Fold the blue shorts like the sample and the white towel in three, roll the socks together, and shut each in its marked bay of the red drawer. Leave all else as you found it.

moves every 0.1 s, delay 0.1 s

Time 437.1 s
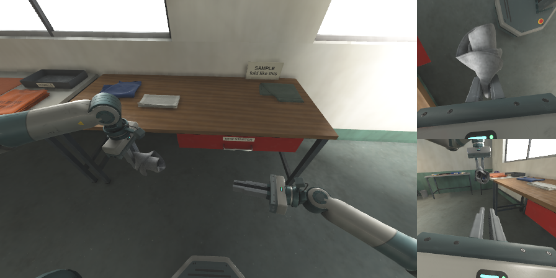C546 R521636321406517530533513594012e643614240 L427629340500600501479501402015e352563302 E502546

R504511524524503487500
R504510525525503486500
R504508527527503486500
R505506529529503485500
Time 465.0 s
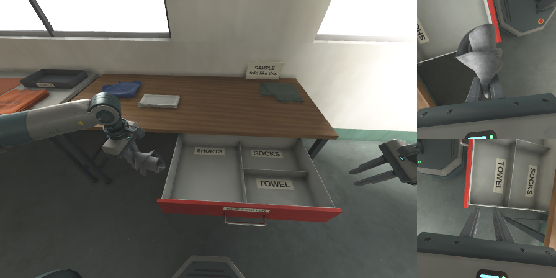C546 R637632323476596516511486598034e663554229 L427628340500600501479501402015e351563302 E502546

hold
hold
hold
hold
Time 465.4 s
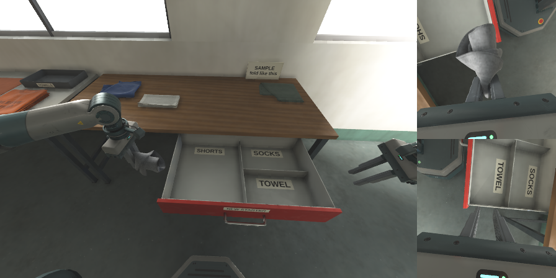C546 R636632324476596516511486598034e663554229 L427628340500600501479501402015e351563302 E502546

B502495500
B507484499
B513469498
B518457498
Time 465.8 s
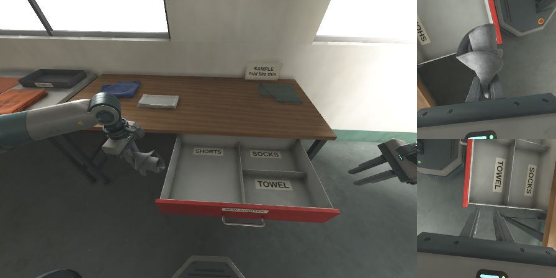C546 R637630324477596516511486598034e666554230 L428629340501600501479501402015e354563303 E502546

B521448497
B523443497
B523442497
B522446498
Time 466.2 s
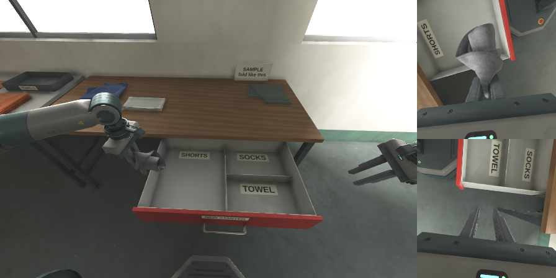C546 R636632324476596516511486598034e663554229 L427628340499600501479501402015e351562302 E502546

B519453497
B515463498
B510476498
hold
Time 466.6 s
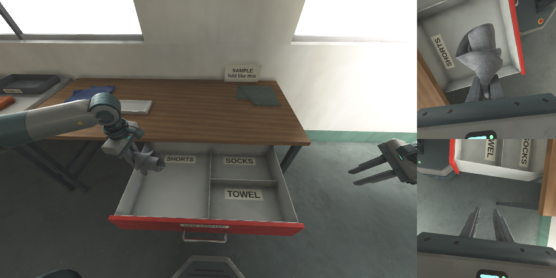C546 R635632323476596516511487598034e661554229 L426628340499600501479500402015e349562301 E502546

hold
hold
B500499500
hold
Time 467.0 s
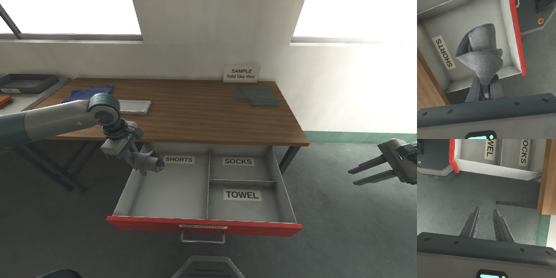C546 R636631324476596516511486598034e664554230 L427628340500600501479501402015e352563302 E502546

hold
hold
hold
hold
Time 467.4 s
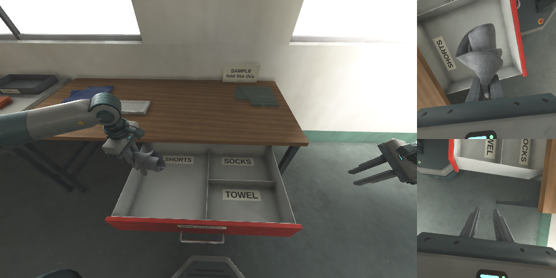C546 R636632324476596516511486598034e663554229 L427628340500600501479501402015e351563302 E502546

hold
hold
hold
L508501502501500500500
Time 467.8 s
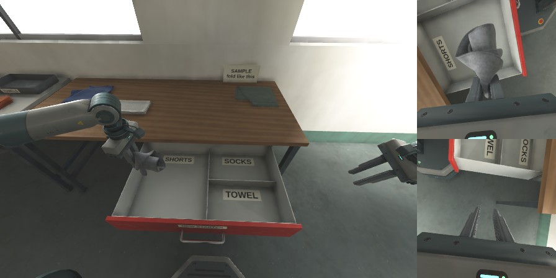C546 R636632324476596516511486598034e663554229 L427628340500600501479501402015e351563302 E502546

L518503504503500500500
L532507508505499499500
L542510511507499499500
L549512514508499498500
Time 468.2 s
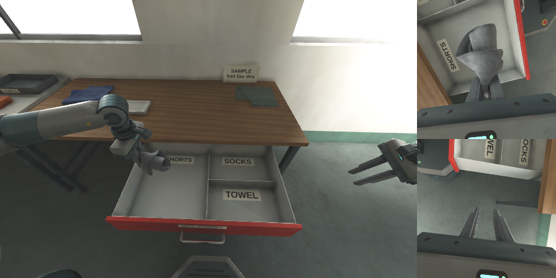C546 R636632324476596516511486598034e663554229 L436630342500600505480505402015e357565308 E502546

L551513515509499498500
L551513516509498498500
L551514516509498497500e538516530
L551514516509498497500
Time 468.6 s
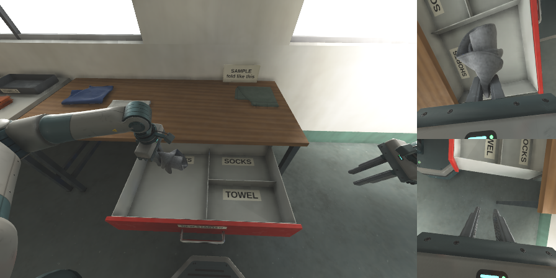C546 R636632324476596516511486598034e663554229 L455636348502599516482516403015e369571319 E502546

L550515517510499497500
L550515517510499498500
L549517517510499498500
L549517518510499498500
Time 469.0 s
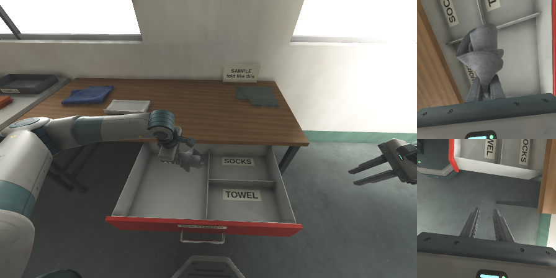C546 R636631324476596516511486598034e663554229 L470640353504597525484525405015e383576327 E502546

L548518519511499497500
L547518519511498497500
L546520519510498498500
L546520519509499498500
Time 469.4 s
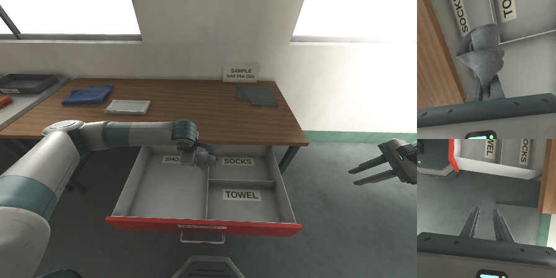C546 R636631324476596516511486598034e663554229 L486647359505593536487536408015e397584332 E502546

L545522519508499499500
L545523520507499499500
L544523521507499499500
L543525521507499498500
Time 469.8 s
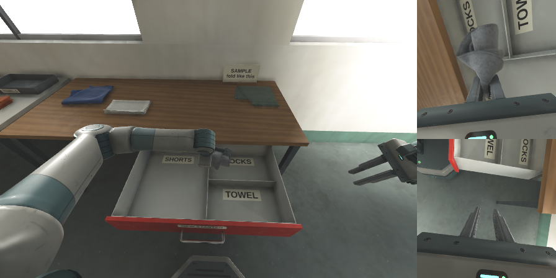C546 R636631324476596516511486598034e663554229 L501655366505590543488543410015e413590334 E502546

L542525521508500498500
L541527521508500498500
L540528522508500499500
L539529522507499499500
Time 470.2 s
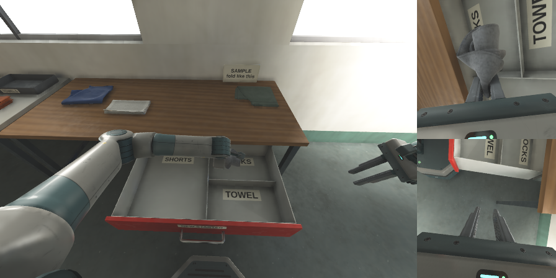C546 R636631324476596516511486598034e663554229 L515664373506586550489550414015e427596334 E502546

L536529522507499499500
L530525519507499499500
L522520515
L513512509504500499500
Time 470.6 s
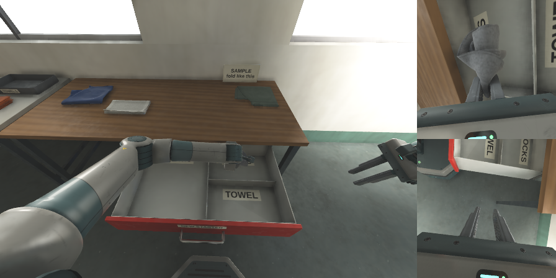C546 R636631323476596516511486598034e662554229 L527674380506583556491556418015e439601332 E502546

hold
hold
hold
hold
hold
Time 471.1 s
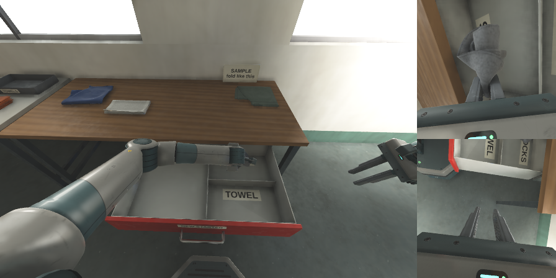C546 R636631324476596516511486598034e663554229 L528675381507582557491557419015e441602331 E502546

L499499500
L498498501
hold
hold
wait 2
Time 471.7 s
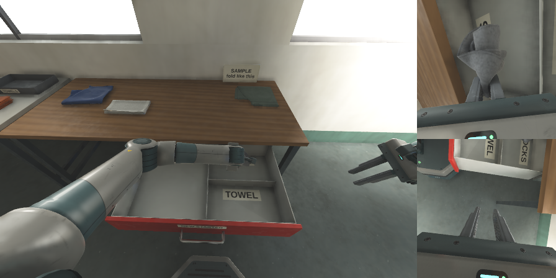C546 R636631324476596516511486598034e663554229 L528675382507582557491557419015e441602331 E502546

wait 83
L500500499
L501504501
L502510502
L503518504
L505525506
L506529507
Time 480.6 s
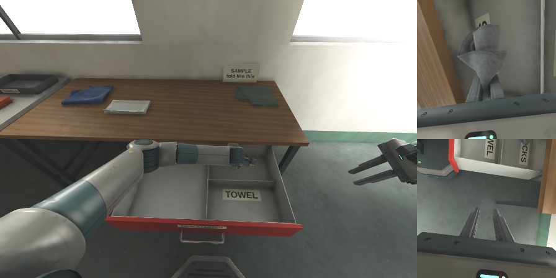C546 R636631324476596516511486598034e663554229 L529679383506582557491557419015e443604330 E502546

L506530508
L506525506e517506494
L504520504e515501497
L502511503
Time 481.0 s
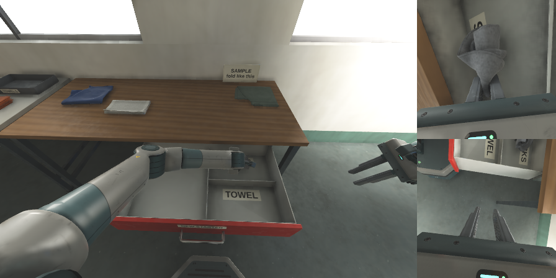C546 R636631324476596516511486598034e662554229 L531689385506582557491557419015e448607328 E502546

hold
hold
hold
L499498499
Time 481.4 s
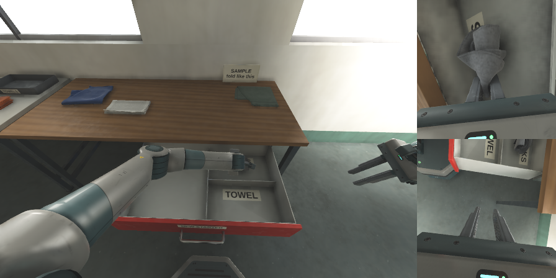C546 R636632324476596516511486598034e662554229 L532691386507582557491557419015e449607328 E502546

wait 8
L499501500
L499503500
L499504500
L500504500
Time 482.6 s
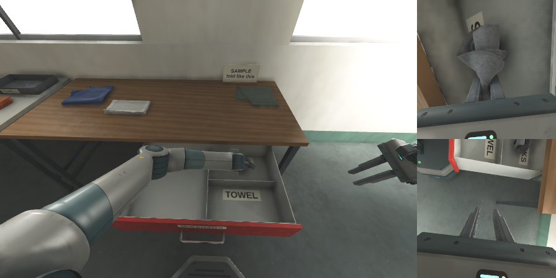C546 R636632324476596516511486598034e663554229 L532692386507582557491557419015e449607327 E502546

L500504500
L499505500
L499505501
L499505501
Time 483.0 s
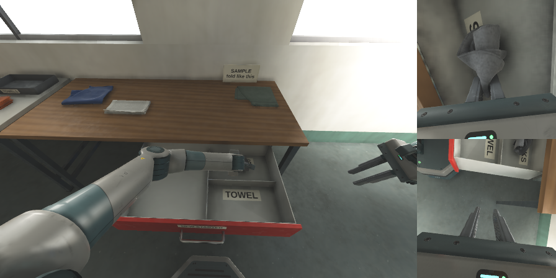C546 R636632324476596516511486598034e662554229 L532694386506582557491557419015e450608327 E502546

L500505500500499499500
L500505500e507498500
Le505497501
L499500500501500500500
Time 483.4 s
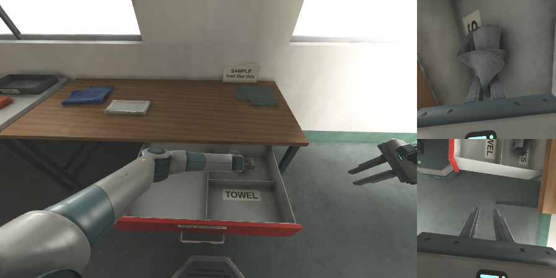C546 R636632324476596516511486598034e663554229 L532696387506582557492557418015e451608327 E502546

L499499499
hold
hold
hold
hold
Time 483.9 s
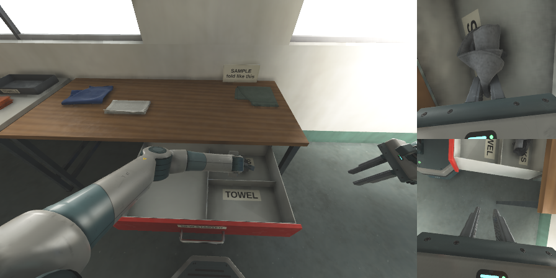C546 R636632324476596516511486598034e662554229 L532696387506582557492558419015e451608327 E502546

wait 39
L499499496500500500500
L499499492
L499500489
L498500489
L499500492
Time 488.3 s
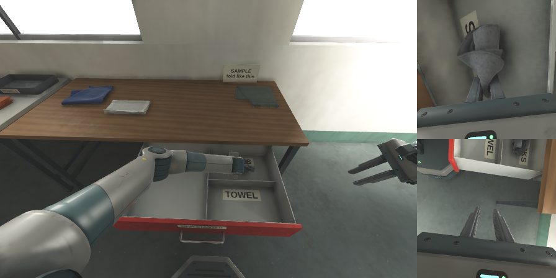C546 R636632324476596516511486598034e662554229 L531696384506582557492557419015e451608327 E502546

hold
L499499498
hold
hold
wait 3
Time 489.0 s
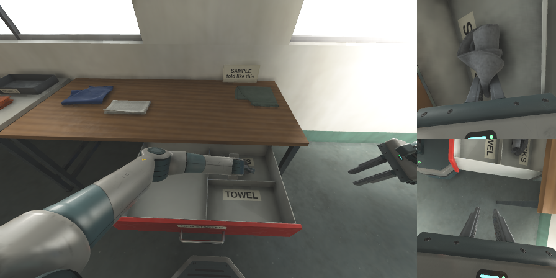C546 R636632324476596516511486598034e663554229 L531696383506582557491557419015e450609326 E502546

L499498500500500500531
hold
L499498498
hold
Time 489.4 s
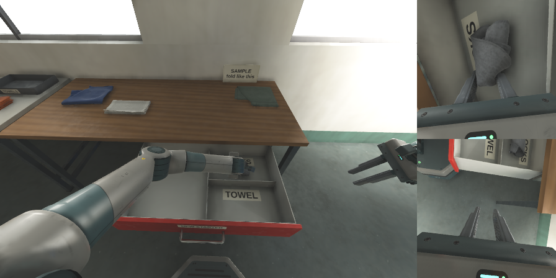C546 R636632324476596516511486598034e663554229 L531695384506581558491558419043e450608327 E502546

L499502494
hold
L499501495
hold
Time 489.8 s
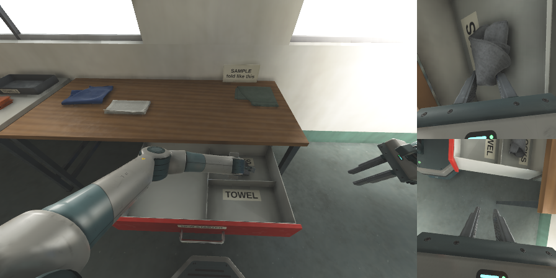C546 R636632324476596516511486598034e663554229 L531695384506581558491558419044e450608327 E502546

hold
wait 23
L495502497
L490503496
L483503496
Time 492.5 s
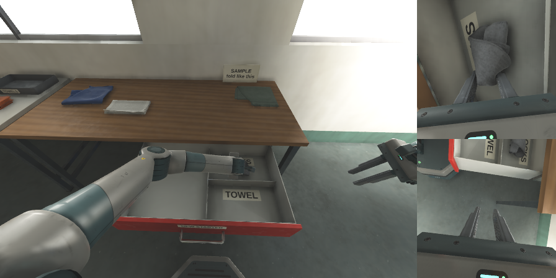C546 R635632324476596516511486598034e662554229 L531695383507582558491558419044e449608327 E502546

L475504497498500501500
L470503497
L468502498
L469499497
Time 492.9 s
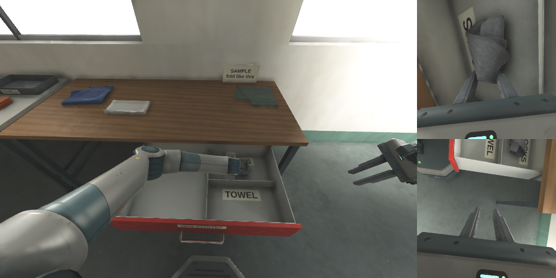C546 R635632324476596516511486598034e662554230 L525695383507582556491557418045e442608328 E502546

L471495496
L477489492498500501500
L484483489497500501500
L488479487496500501500
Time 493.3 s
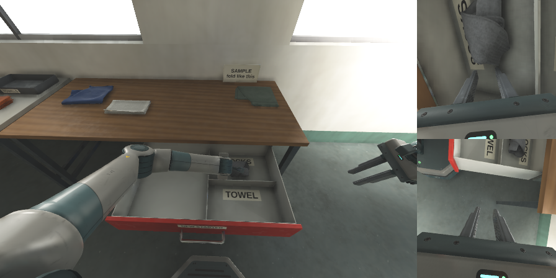C546 R636632324476596516511486598034e663554229 L517693381507583555491556417046e434606329 E502546

L491478486496500501500
L492477487
L494478486497500500500
L494478486497500500500
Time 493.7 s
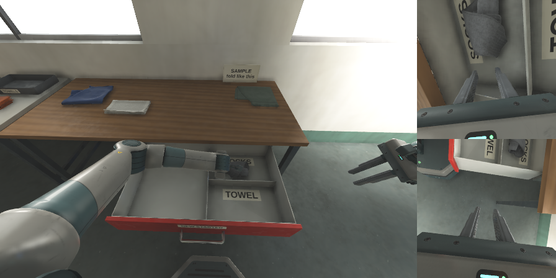C546 R636632324476596516511486598034e663554229 L514686377506585552490552415046e429602331 E502546

L494478487497500500500
L495480489
L496485491498500501500
L497490494
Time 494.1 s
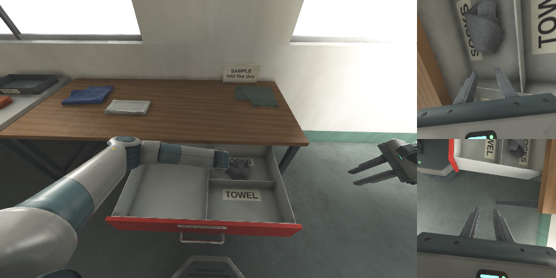C546 R636632324476596516511486598034e663554229 L512679372506587549490550414046e426599333 E502546

hold
hold
hold
hold
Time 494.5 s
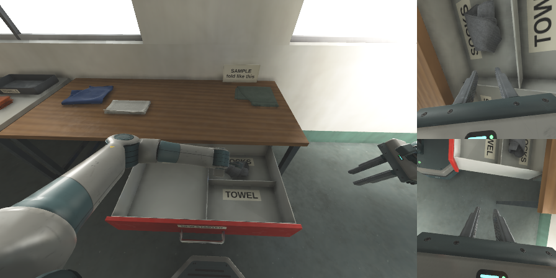C546 R636632324476596516511486598034e663554229 L512678372505587549490549413046e426598333 E502546

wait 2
R491499502501497499522 L497494498499502500510
R483499506501492498500 L494489496498506500500
R470498511502486497500 L488480493496510501500
R460498515502482496500 L484475491494514502500
R453498517503480495500 L482471490493516503500e474467509
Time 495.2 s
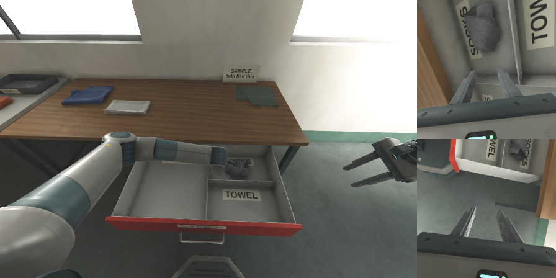C546 R630632326477596515501485599056e662552235 L510674371508589546483546413056e420594335 E502546

R451499518503479495500 L482471489493517503500
R451499518503478495500 L482471490493517503500
R451499519503478495500 L482472490492517502500
R450498519503478495500e489489550 L482472492492517502500
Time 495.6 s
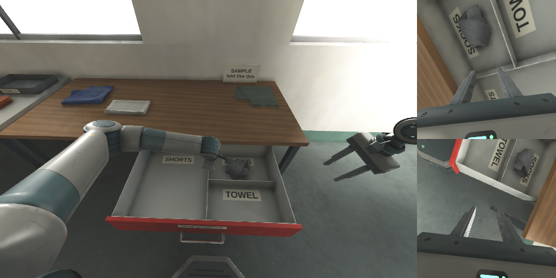C546 R614632332479597512476483596056e661550249 L504665367513592537465539415056e412583337 E502546

R449499519503478495500e486488553 L482473492492517503500
R449499519503478495500e484488553 L482473494492517503500
R449499519503478495500e481490554 L482474494493517503500
R452499517502479496500e479492552 L483477496494518503500
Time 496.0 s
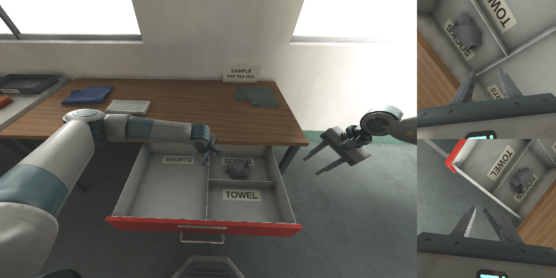C546 R596632340483598510449482584056e657546266 L498655365516596524445529421056e404573337 E502546

R455499516502479497500e479493547 L484479497496520503500
R458499515501480498500e479494543 L485481498497521503500
R459499514501480498500e476494543 L486482498498522503500
R459499514501480498500 L486482498498522504500
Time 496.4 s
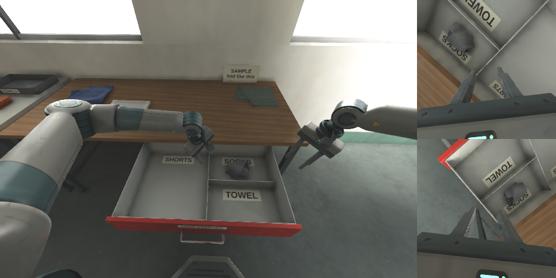C546 R584632345484598508432483571056e650544281 L494649365517597517430524433056e400566337 E502546

R459500514501479498500 L486483498498522504500
R459500514501479498500 L486483498498522504500
R458500514501479498500 L486483499498522503500
R458500514502480498500 L486483499498522503500
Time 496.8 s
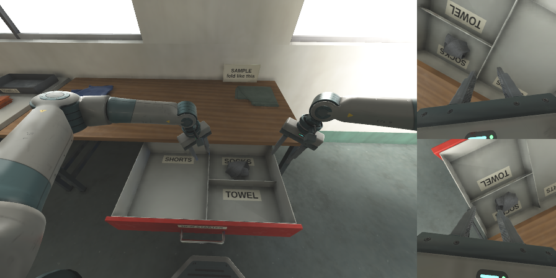C546 R570632350485599505417485553056e641542295 L489643364516598511414520453056e397560336 E502546

R458500514502480498500 L485484499498522503500
R458501514501480497500e464497538 L485485499499522504500
R458501514501479497500e461497538 L486485500499522504500
R458501515501479497500e460497536 L486486500498522504500
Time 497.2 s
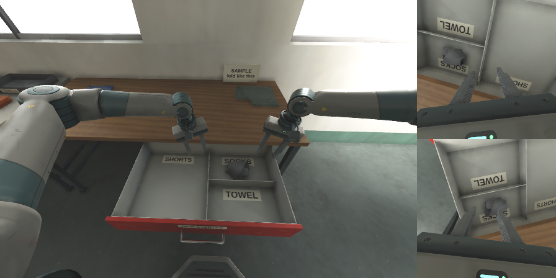C546 R557632356487599502406487532056e630541307 L485638364515599505404516476056e395556335 E502546

R459501514501480498500 L486486501498522503500
R465500512501483498500 L488488500498519503500
R472499509501487499500 L491490500499515502500
R483499505501492499500 L495494499
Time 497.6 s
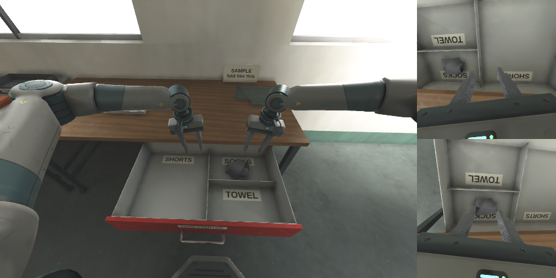C546 R543633361490599500401490509056e619541317 L480634365511599500401511501056e394553335 E502546

R492499502501496500500
L499498499
hold
hold
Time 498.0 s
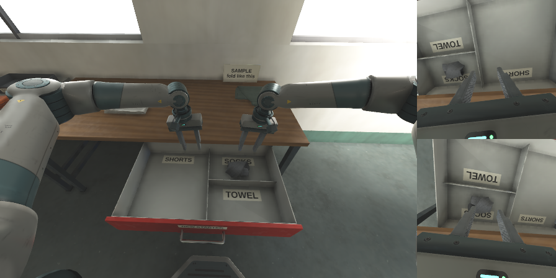C546 R541633362490599500401490505056e617541318 L480633365511599499401511505056e394553335 E502546

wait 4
R501499499
hold
hold
hold
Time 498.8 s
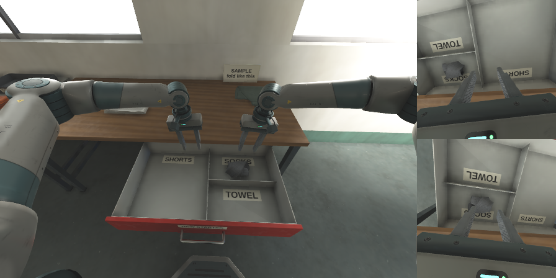C546 R541633362489599501401489505056e618541318 L480633365511599499401511504056e394553335 E502546

hold
B501503500
B502510500
B502518500
L497500500 B503525500
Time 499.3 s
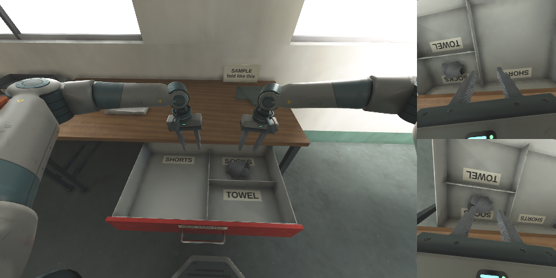C546 R541633362489599501401489505056e615541318 L479633365511599499401511504056e391553335 E502546

B504532500
B505539500
B505545499
B506550499
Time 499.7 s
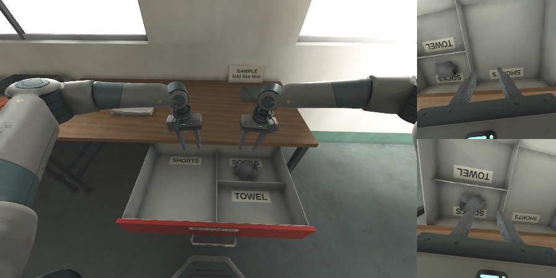C546 R541633362489599501401489505056e617541318 L479633365511599499401511504056e393553335 E502546

B506556500
B507561500
R498499499 B507565500
B508568500
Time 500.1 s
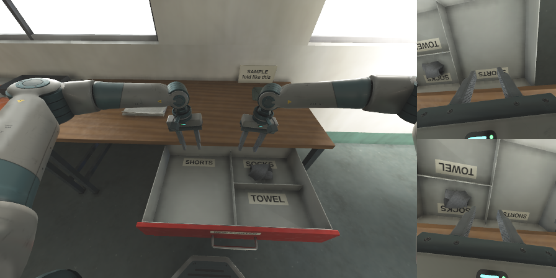C546 R541633362489599501401489505056e614541318 L479633365511599499401511504056e390553336 E502546

B508571500
B509573499
B509574499
B509574500
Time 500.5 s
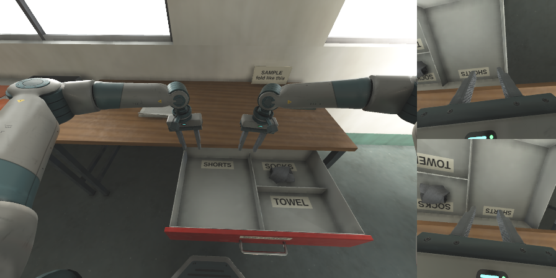C546 R541633362489599501401489505056e614541318 L480633365511599499401511504056e390553336 E502546

B509574500
B509574500
B508572499
B508570499
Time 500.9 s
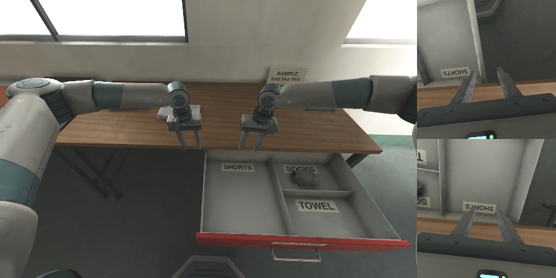C546 R541633362490599501401489505056e614541318 L480633365511599499401511504056e390553336 E502546

B508566500
B507563500
B507558500
B506553499
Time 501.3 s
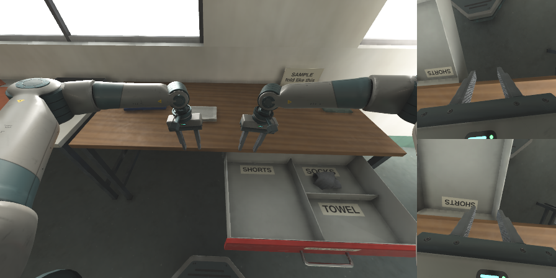C546 R542633362490599501401490505056e615541318 L480633365511599499401511504056e391553335 E502546

B506547500
B505541500
B504535500
B503528500
